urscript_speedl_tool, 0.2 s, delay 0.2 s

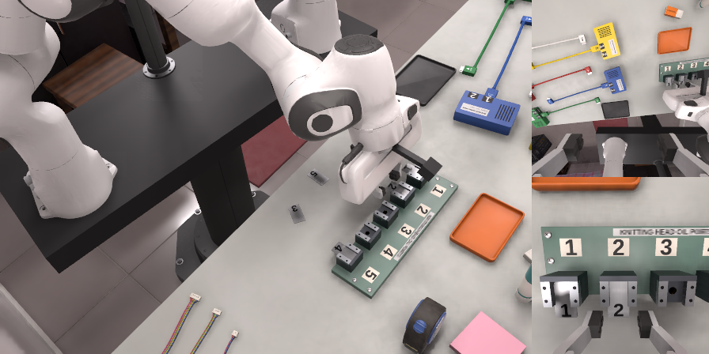R 135 741 575, 19 97 -17, -66 0 -75, 37. L 369 442 713, 0 100 0, -75 0 -66, 80. Camera 1578, -9 77 63, 99 11 0

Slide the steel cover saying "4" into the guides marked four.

speedl(in_tool([-0.014, 0.172, -0.028, 0.00, 0.00, 0.00]), a=5) # right
rq_move(138) # right
speedl(in_tool([0.000, 0.000, 0.000, 0.00, 0.00, 0.00]), a=5) # left
rq_move(0) # left
